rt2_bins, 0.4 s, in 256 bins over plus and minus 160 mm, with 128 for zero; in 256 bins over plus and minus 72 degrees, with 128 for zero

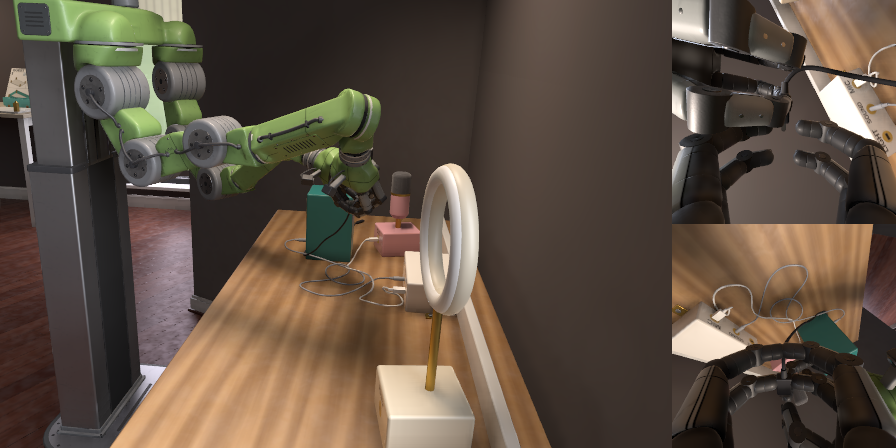R 610 -237 980, 1 57 -82, -84 44 31, 0, tips 18 -5 131, 18 4 131, -18 14 130, -18 -14 130. L 648 -198 1007, 83 -46 -31, -10 42 -90, 21, tips 18 19 130, 18 -19 130, -18 -18 130, -18 18 130. Base. Camera 650 -1349 1292, -7 95 -30, 100 8 4

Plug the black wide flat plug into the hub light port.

0 117 130 107 118 131 114 254 128 128 128 128 128 128 128 128 128 128 128 128 129 177 145 134 139 128 212 128 128 128 128 128 128 128 128 128 128 128 128 128 128 128
